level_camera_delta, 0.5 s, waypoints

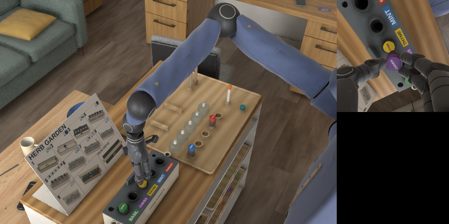R -107 1204 961, 1 100 0, 43 0 -90, 23, tips 0 -23 176, 15 22 178, -15 21 178. Base. Camera 1407, 0 68 73, 100 0 0

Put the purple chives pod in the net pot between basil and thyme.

R475519464500500501485t500509497i500493498m500493498 B500500500
